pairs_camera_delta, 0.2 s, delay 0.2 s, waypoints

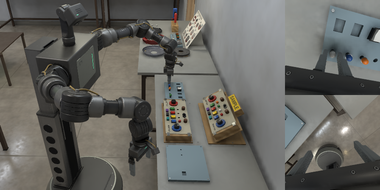R -7 296 1179, 0 84 54, -54 45 -71, 110. L 199 -104 2054, 0 84 54, -2 54 -84, 26. Camera 1069, 0 -84 -54

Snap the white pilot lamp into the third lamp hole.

R: position x=+0 y=+0 z=+0 rotation rx=+0.0 ry=+0.3 rz=+0.2 | L: position x=+0 y=+0 z=+0 rotation rx=+0.1 ry=+0.0 rz=-0.1 grip=-26
